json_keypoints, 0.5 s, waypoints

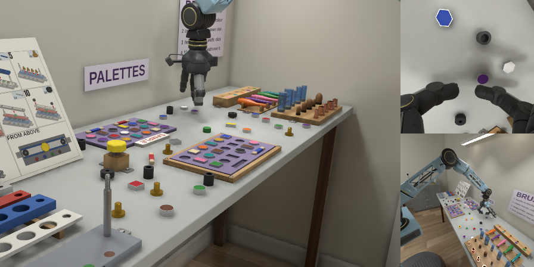R 784 -264 43, -2 -7 -100, 36 -93 6, 25, tips 0 -25 158, 30 124 157, 0 23 160, -30 125 157. Camera 489 1177 375, 18 -94 -29, -98 -21 6
{"arm": {"points": [786.4, -255.0, 162.5, 776.0, -242.7, 41.5, 791.9, -284.3, 44.2], "thumb": [0.0, -25.3, 157.9], "index": [30.3, 124.4, 157.2], "middle": [0.0, 22.6, 160.0], "ring": [-30.3, 124.7, 156.9]}}

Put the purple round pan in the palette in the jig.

{"arm": {"points": [794.3, -293.2, 152.8, 789.8, -278.2, 31.7, 801.7, -321.3, 34.2], "thumb": [0.0, -25.1, 157.9], "index": [30.3, 124.5, 157.6], "middle": [0.0, 23.6, 160.3], "ring": [-30.3, 124.0, 156.9]}}
